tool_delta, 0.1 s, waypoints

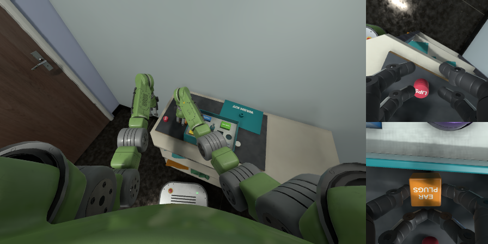R -4 729 460, 0 100 0, -28 0 -96, 34, tips 19 -26 146, 18 24 146, -18 6 145, -18 -5 145. L -197 675 498, 0 100 0, -10 0 100, 30, tips 18 23 146, 18 -23 146, -18 -24 147, -18 23 146. Base. Camera 790, 0 85 52, 100 0 0

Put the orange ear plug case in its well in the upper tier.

R500497453500500500486t500509498i500488496m500489495r500510495 L500500500500500500501t500500500i500499500m500500500r500501500 B500500500
